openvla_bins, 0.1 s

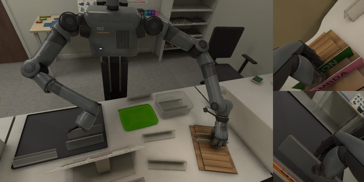R -309 218 871, -7 73 68, -43 -63 64, 18, tips 15 28 123, 25 64 124, 6 61 123, -13 41 61. L 449 293 863, -5 74 67, 7 -67 74, 15, tips 17 -31 124, 25 -63 124, 6 -63 125, -14 -63 121. Base. Camera 814, 7 -73 -68

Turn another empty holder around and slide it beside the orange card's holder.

128 128 128 128 128 128 6 128 127 128 128 128 128 128 128 128 128 128 128 128 128 128 128 128 128 35 128 126 128 128 129 128 128 130 128 128 130 128 128 128 128
